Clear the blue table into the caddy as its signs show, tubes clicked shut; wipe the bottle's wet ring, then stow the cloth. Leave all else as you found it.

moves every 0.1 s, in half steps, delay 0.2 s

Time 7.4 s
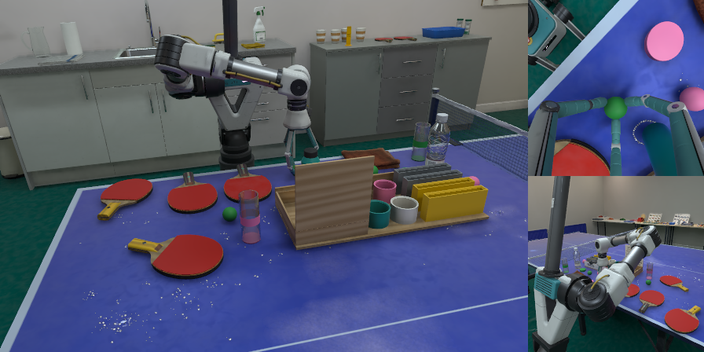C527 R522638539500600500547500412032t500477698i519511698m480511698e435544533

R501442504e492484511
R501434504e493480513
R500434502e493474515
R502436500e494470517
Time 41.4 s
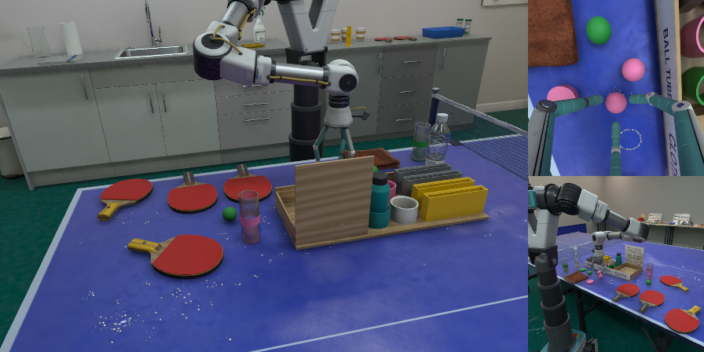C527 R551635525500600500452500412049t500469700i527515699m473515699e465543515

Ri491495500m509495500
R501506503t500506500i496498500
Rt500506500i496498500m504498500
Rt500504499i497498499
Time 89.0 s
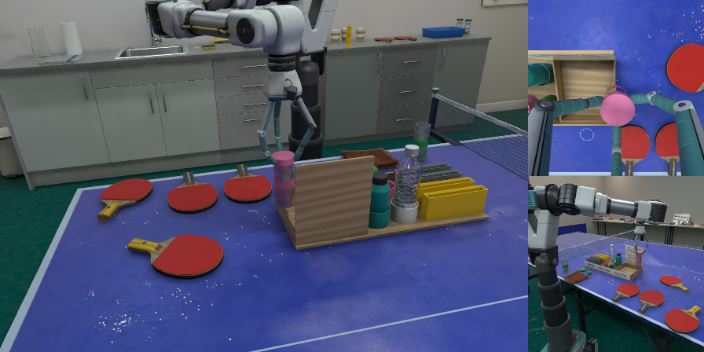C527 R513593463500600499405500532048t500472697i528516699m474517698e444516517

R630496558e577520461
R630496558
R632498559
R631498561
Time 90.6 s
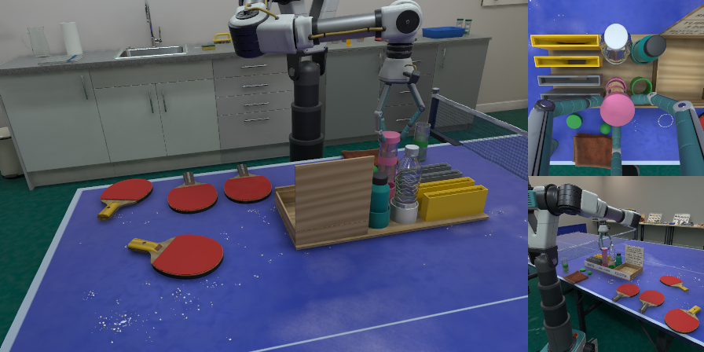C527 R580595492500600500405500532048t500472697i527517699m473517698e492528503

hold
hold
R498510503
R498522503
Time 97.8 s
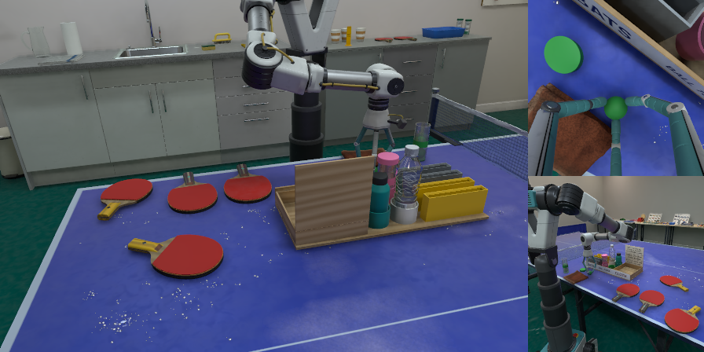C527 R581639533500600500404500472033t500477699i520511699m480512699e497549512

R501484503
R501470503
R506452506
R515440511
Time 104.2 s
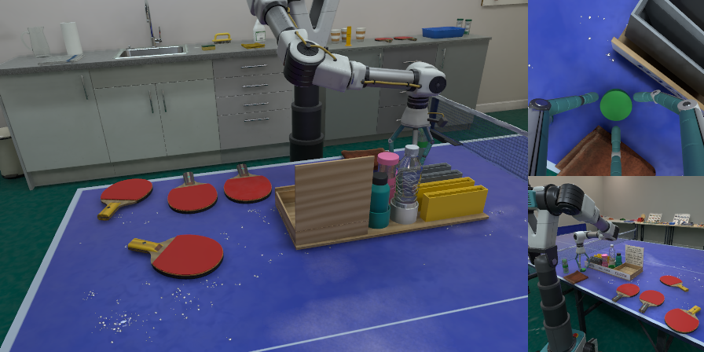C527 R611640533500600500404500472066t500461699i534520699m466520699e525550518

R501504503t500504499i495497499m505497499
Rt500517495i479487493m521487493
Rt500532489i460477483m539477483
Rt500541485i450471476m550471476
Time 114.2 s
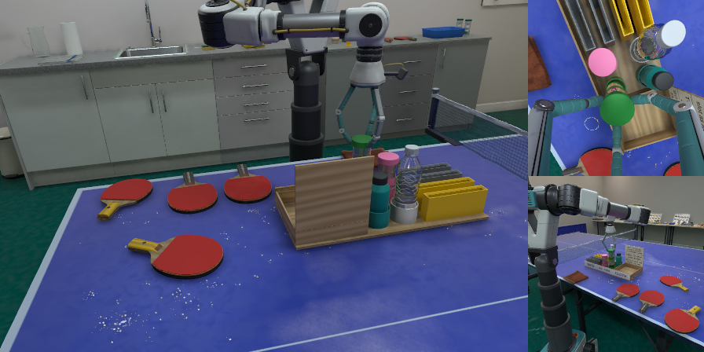C527 R561595488500600500437500422048t500472697i527517699m474517698e474521504

R503530499
R501534503
R501536503
R501542503
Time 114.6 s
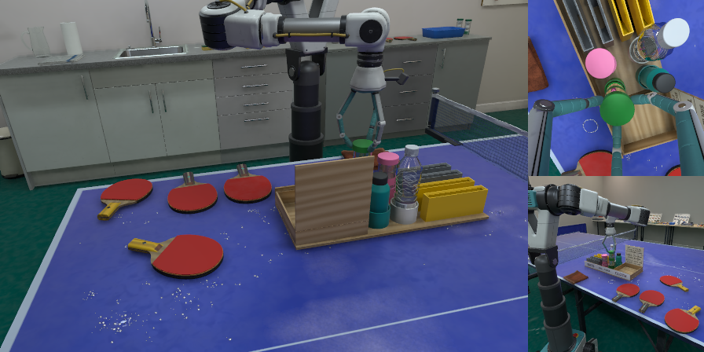C527 R561599488500600500437500422048t500472697i527517699m474517698e474523505

R501544503
R500542504
R501532503
R500520504
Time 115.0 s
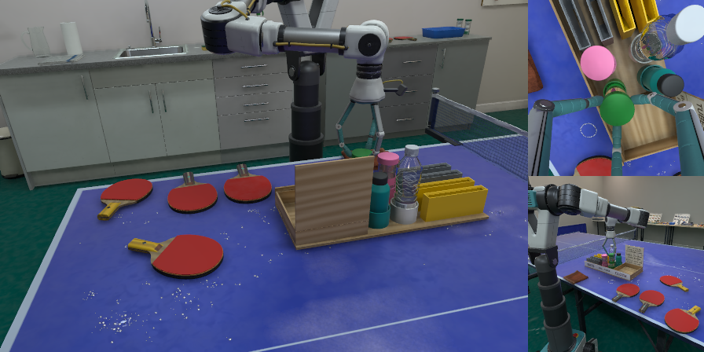C527 R561606488500600500437500422048t500472697i527517699m474517698e475525505

hold
hold
Rm548471476
hold
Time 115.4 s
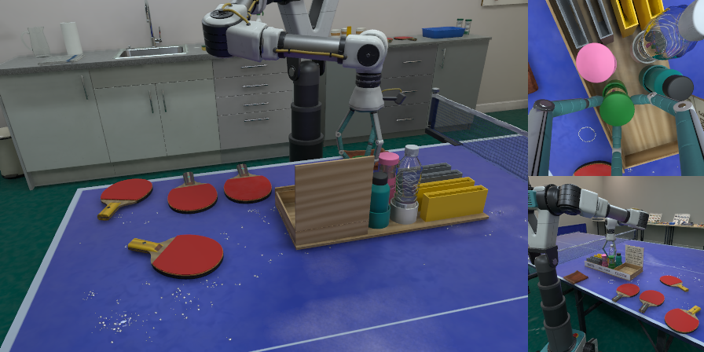C527 R561610488500600500437500422048t500472697i527517699m474517698e475527506

hold
R501498503
hold
hold
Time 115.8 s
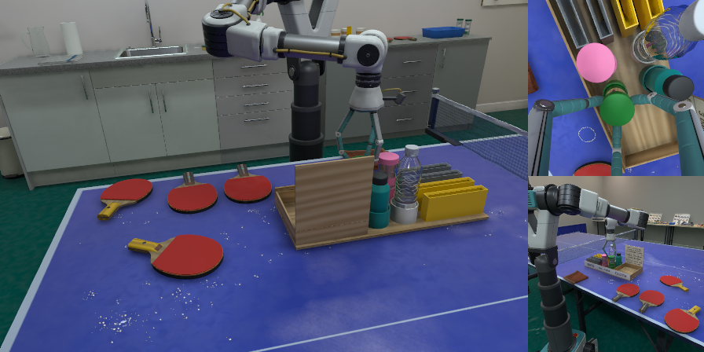C527 R561610488500600500437500422048t500472697i527517699m474517698e475527506

hold
hold
hold
hold
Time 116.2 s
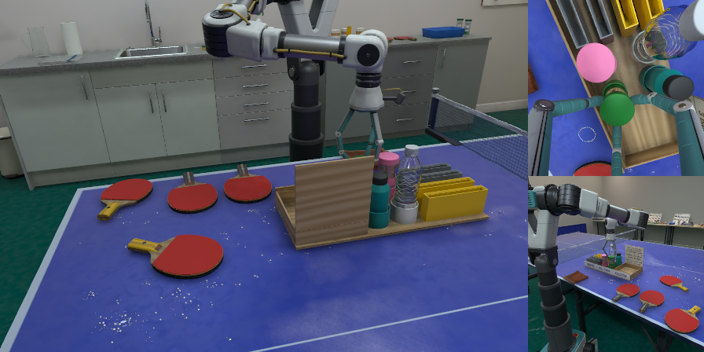C527 R561610488500600500437500422048t500472697i527517699m474517698e475527506

hold
Rt500526492i463478486m535479486
Rt500508499i489493498m511494498
Rt500499500i501500500m499500500
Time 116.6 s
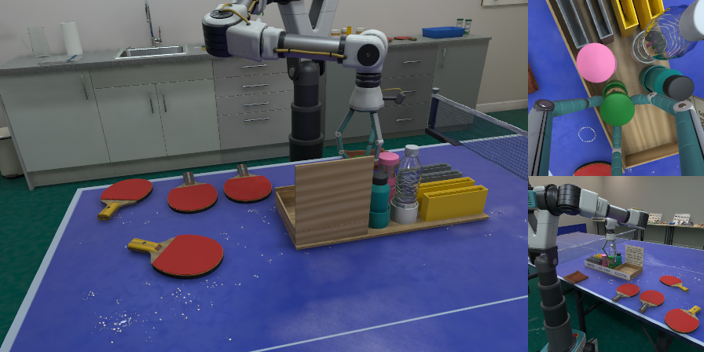C527 R561610488500600500437500422048t500472697i527517699m474517698e475527506

Rt500499500i501501500m499501500
Rt500499500i501501500m499501500
Rt500498500i501501500m499501500
Rt500495500i504502500m496502500
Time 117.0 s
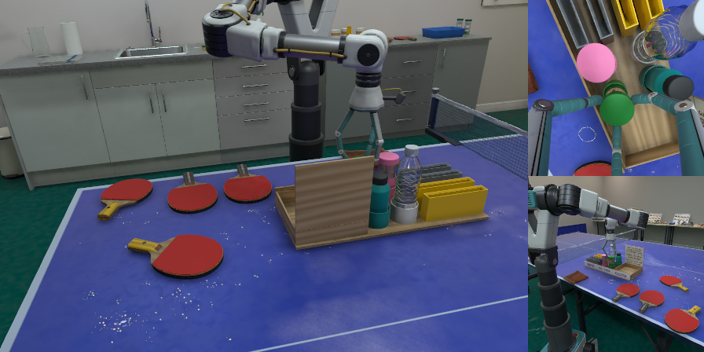C527 R561610488500600500437500422053t500469697i529519699m472518699e475527506

Rt500492501i505501500m494502500
Ri504501500m495501500
R501496503t500497502m498500501
hold
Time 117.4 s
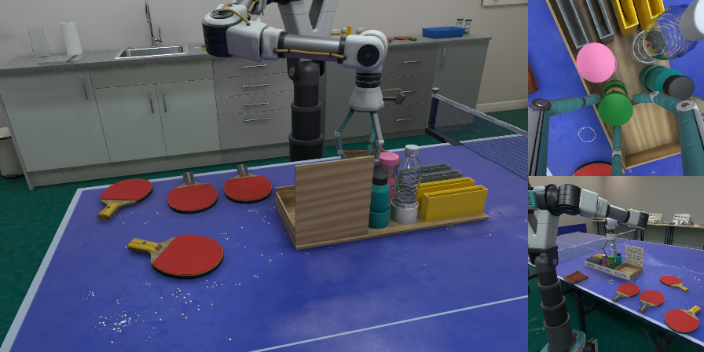C527 R561611488500600500437500422061t500464698i532520699m469520699e475527506

Rm500500501
hold
hold
R501484503
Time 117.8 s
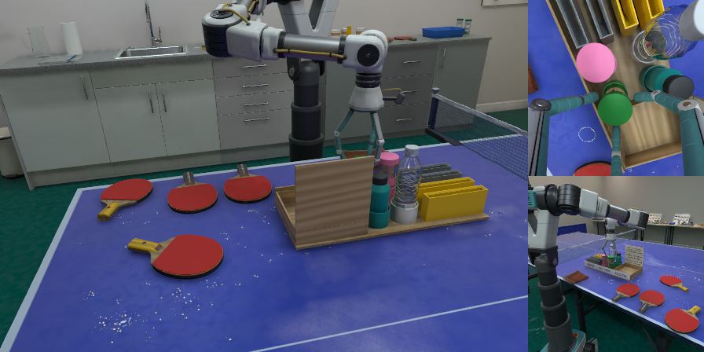C527 R561610488500600500437500422066t500461700i534520699m466520700e475527506

R501472503
R501466503500502500500
R499470502500508500500t500503500i498499501m503498500
R490474501500518500500t500505500i496497501m504497500
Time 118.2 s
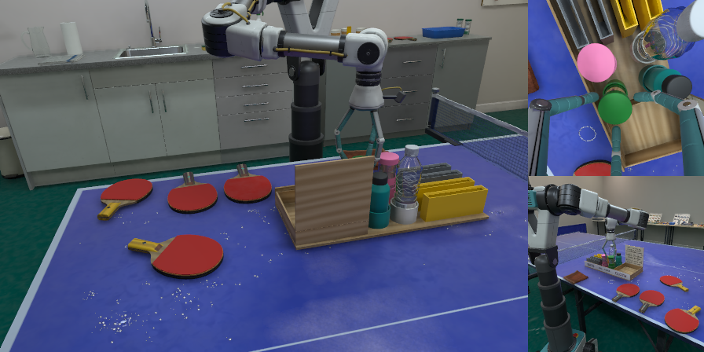C527 R561609488500600500437500422066t500461700i534520699m466520700e475527506

R479476500500528500500t500505500m504497500
R453478498500536500500t500505500i495497500m505497500
R427482495500544500500t500502499i498499499m502499499
R400488494500548500500t500512497i485491496m515491496
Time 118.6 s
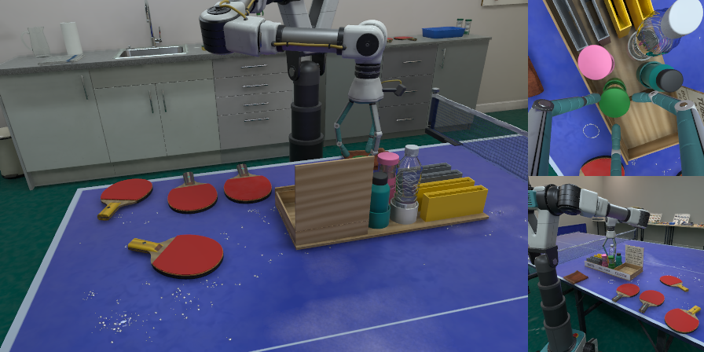C527 R560604488500600500431500427058t500465700i531518700m469518700e473525506

R385494492500550500500t500502500i498499500m502499500
R375502493499550502500t500510498i487493497m513493497
R369508492499550502500t500495502i506503502m494503502
R363514491502550501500
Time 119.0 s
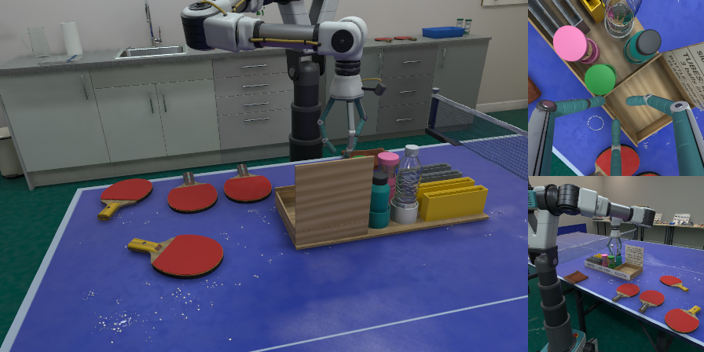C527 R543603486500600500413500450039t500473698i522513698m478513698e456521511

R361516490500552500500
R358520491500552500500
R357522492499550502500m499501500
R357522492500550500500
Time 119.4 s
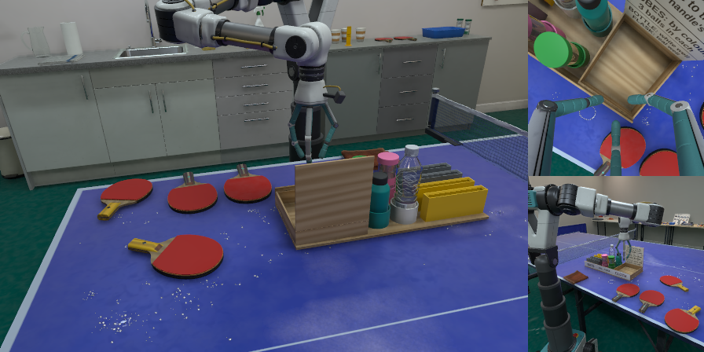C527 R521605484500600500403500478047t500470700i526515700m474515700e439517521

R356522494500550500500
R356524494500550500500
R356524494500548500500
R356524494499548502500
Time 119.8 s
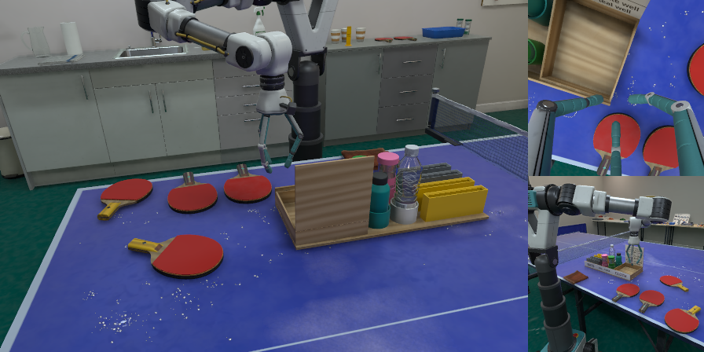C527 R500609482500600500400500503048t500470700i526515700m474515700e428511530

R356522494499550502500
R357522497500550500500
R357524497500550500500
R357524497500550500500
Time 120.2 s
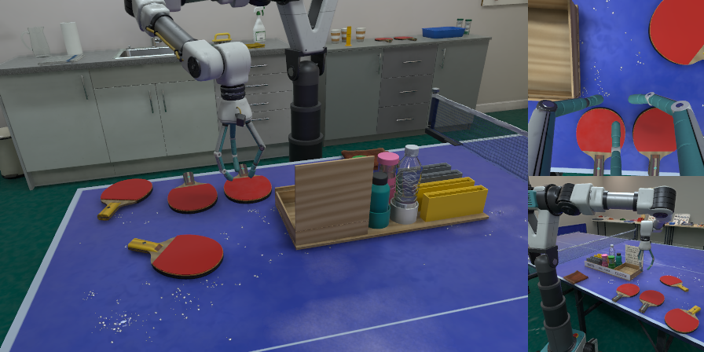C527 R476613481500600500405500530048t500470700i526515700m474515700e419503539

R357524497499550502500
R356522499499550502500e482486527
R358522500499550502500e486492524
R359522501500550500500e490498517
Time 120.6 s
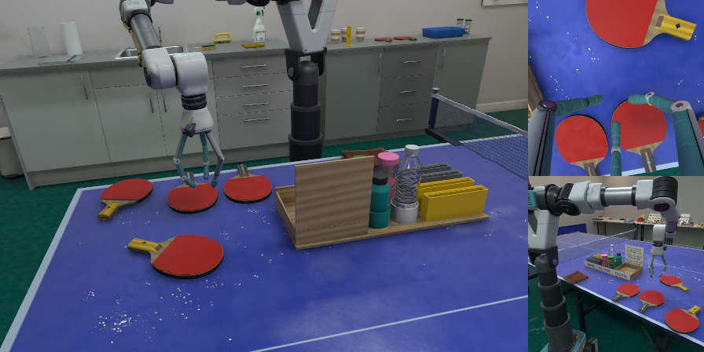C527 R449618480500600500419500559048t500470700i526515700m474515700e414496547

R361524502500550500500e495500509
R363522503499550502500
R367522503497550501500
R369522504499550502500
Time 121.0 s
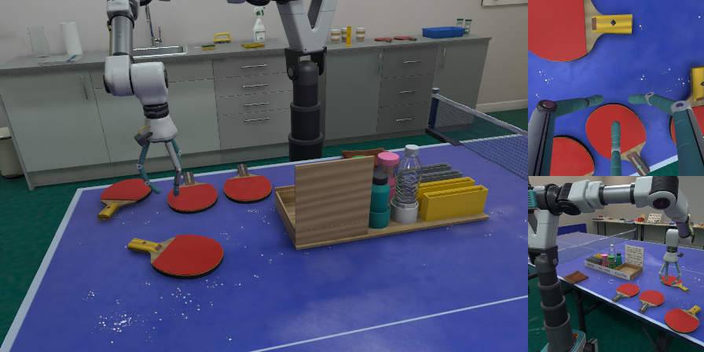C527 R429622480500600501437499577048t500470700i526515700m474515700e413495550

R373522504499550502500
R381522504499550502500
R387522505499550502500
R396522505497550501500
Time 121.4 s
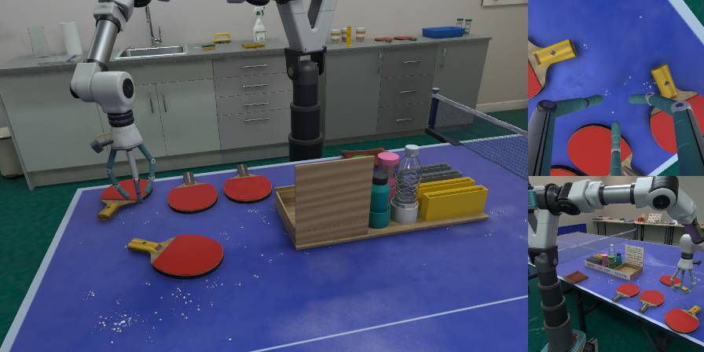C527 R404627480500600501464499593048t500470700i526515700m474515700e413497549

R407524505499550502500
R427526502499548502500
R451526502499542502500
R473520503499532502500
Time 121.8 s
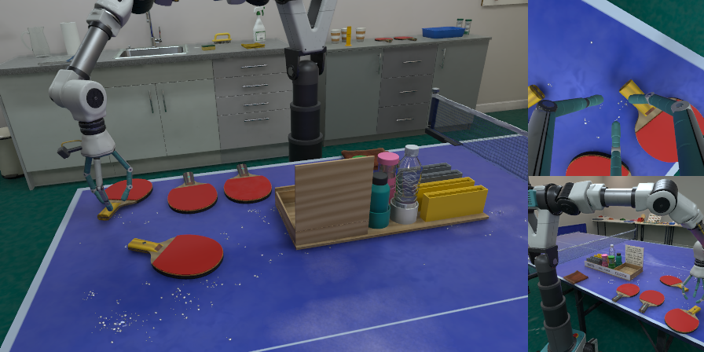C527 R387631480501600501493499600048t500470700i526515700m474515700e415503546

R488514505499522502500
R498506503499514502500
hold
R502498504
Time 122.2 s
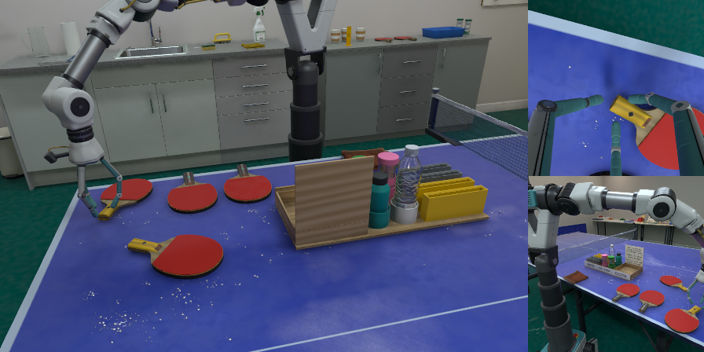C527 R381635480500600501511499599048t500470700i526515700m474515700e417506544

hold
hold
hold
hold
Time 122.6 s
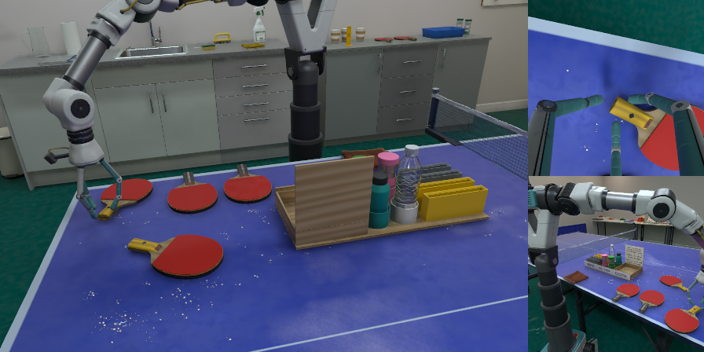C527 R381636480500600500513500599048t500470700i526515700m474515700e417506544

hold
R506494506
hold
hold
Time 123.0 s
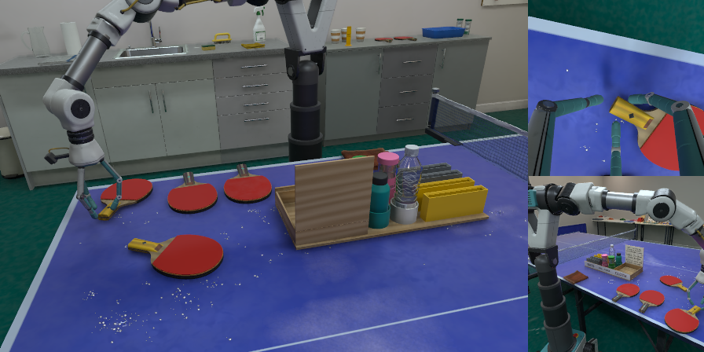C527 R381636480500600500513500599048t500470700i526515700m474515700e417506544

hold
hold
R506508501
R507520499
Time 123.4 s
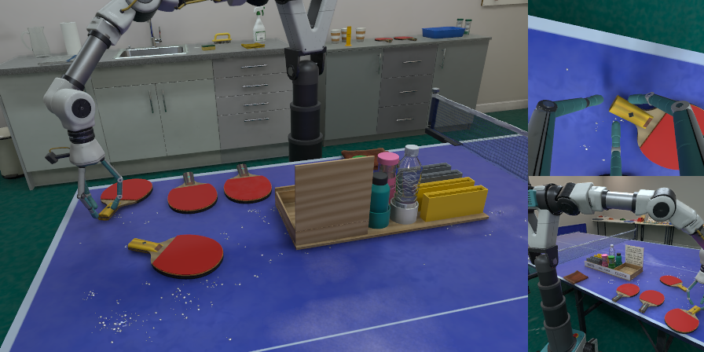C527 R381636481500600500513500599048t500470700i526515700m474515700e416506544

R506530501
R505528503t500504500i497499500m502499500
R504520505t500509500i492496500m507496500
Rt500503500i499499500m502499500
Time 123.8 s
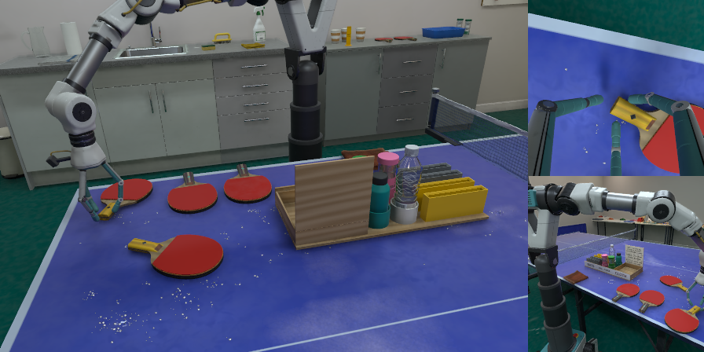C527 R382639480500600500513500599048t500470700i526515700m474515700e417508543

R504502505t500505498i493496498m507496498
R503498502t500505498i491495497m509495497
Rt500507498
hold
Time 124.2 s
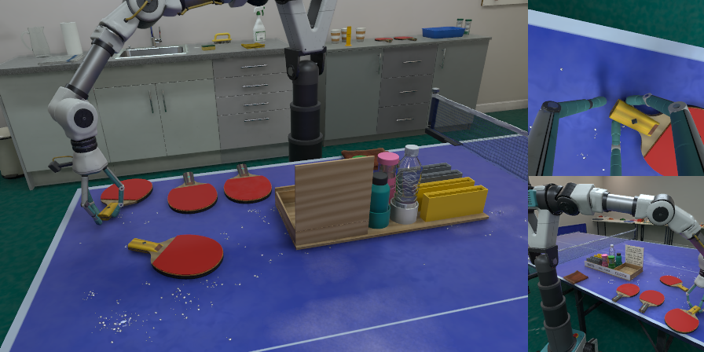C527 R382642480500600500513500599036t500477699i522512699m478512699e418511542

hold
hold
R502482504
R504466505
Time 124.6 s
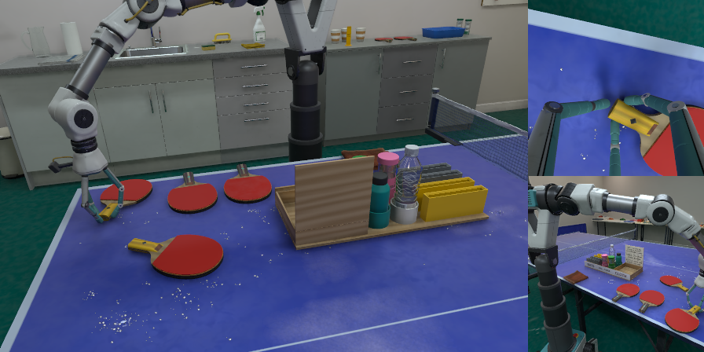C527 R382642480500600500513500599030t500482697i521510699m478510699e419511542

R503440506
R504418509
R502394513
R504378518
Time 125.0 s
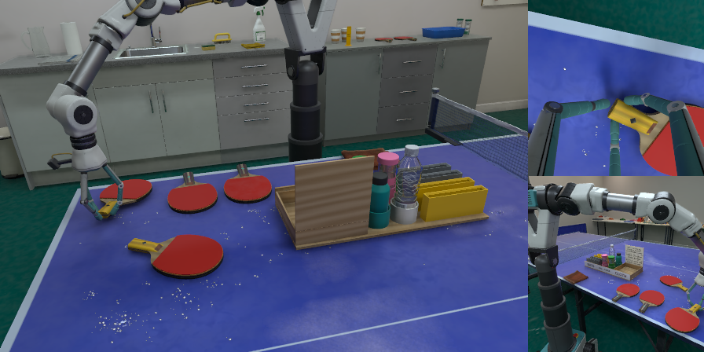C527 R382637480500600500513500599030t500482697i521509699m478510699e416505544

R505368524
R507366532e475430560
R508370539
R508376543
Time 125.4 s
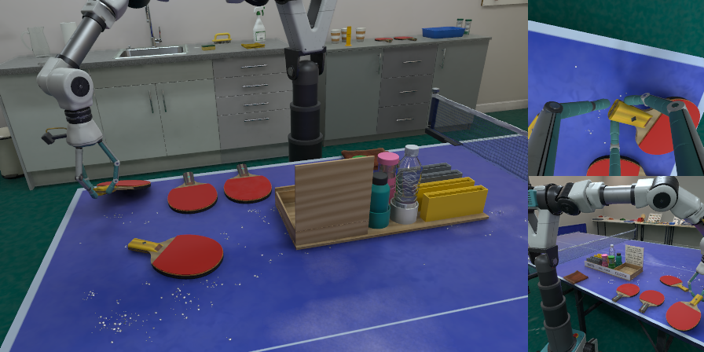C527 R382621482500600500513500599030t500482697i521509699m478510699e412495551

R508386551
R510398556
R509418561
R509436561
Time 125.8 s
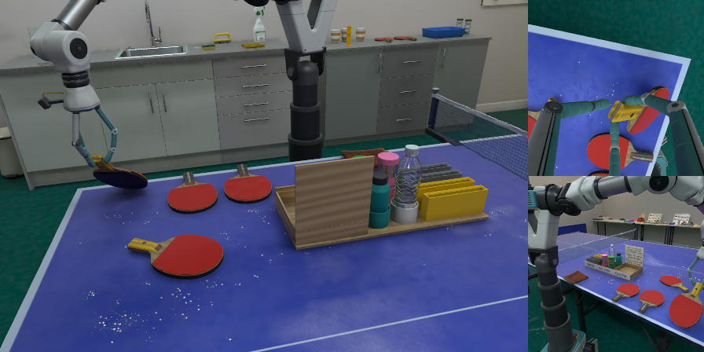C527 R383598489499600500513500599030t500482697i521509699m478510699e409477566

R508456555
R509472544
R507484529
R505492515
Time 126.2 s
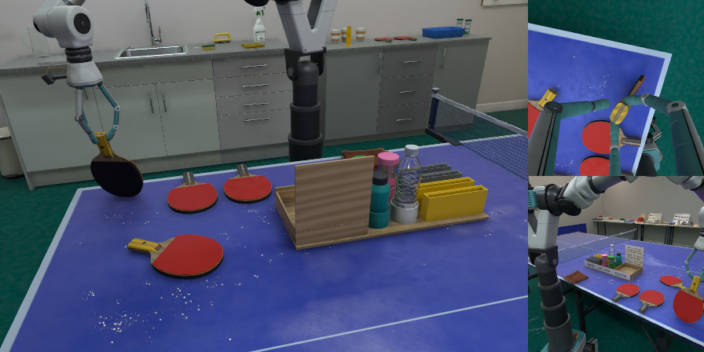C527 R384589499499600500513500599030t500482697i521509699m478510699e409469575

hold
hold
hold
hold
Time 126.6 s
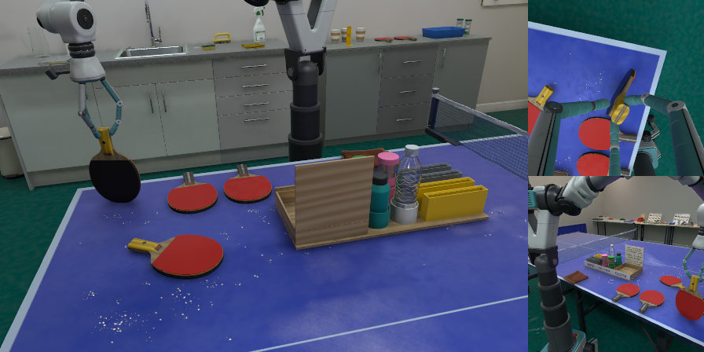C527 R385588501500600500513500599030t500482697i521509699m478510699e409468576

hold
hold
hold
hold
